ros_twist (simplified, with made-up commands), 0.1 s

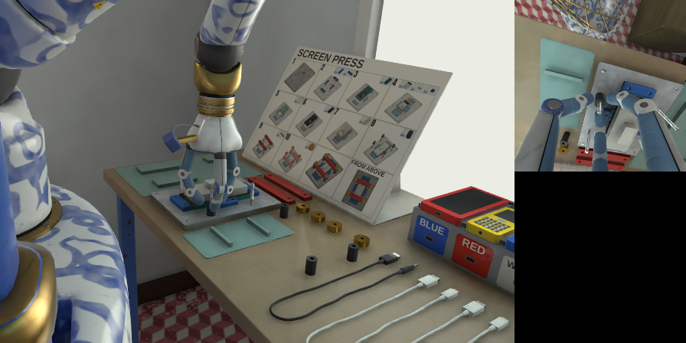R 252 -301 40, -1 2 -100, 100 0 -1, 24, tips 0 -20 146, 17 9 147, -18 10 147. Base. Camera -441 -117 359, 88 -33 -35, -33 -94 6

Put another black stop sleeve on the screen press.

twist: {linear: {x: -0.015, y: -0.003, z: 0.141}, angular: {x: 0.00, y: 0.00, z: 0.00}}
gripper: {position: 0.023}
thumb: {thumb_x: 0.000, thumb_y: 0.000, thumb_z: 0.000}
index: {index_x: 0.000, index_y: 0.000, index_z: 0.000}
middle: {middle_x: 0.000, middle_y: 0.000, middle_z: 0.000}
cmd_vel: {linear: {x: 0.000, y: 0.000}, angular: {z: 0.00}}
